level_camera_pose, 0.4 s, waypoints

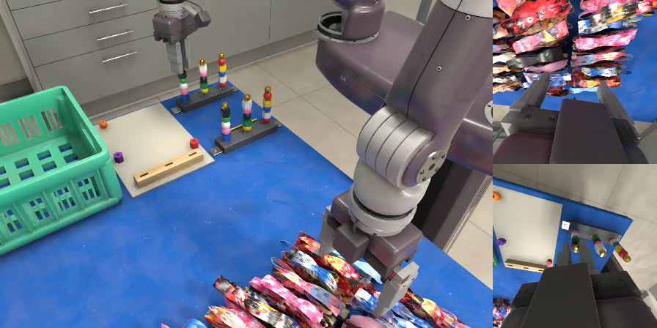R -153 446 821, 0 100 -1, 50 1 87, 20. L 147 459 279, 0 100 0, -56 0 83, 94. Base. Camera 566, 0 68 73, 100 0 0
R462612455500600499550501587020 L537615320500600500444500583094 B500500500

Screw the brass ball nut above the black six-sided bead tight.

R462612455500600500464500593020
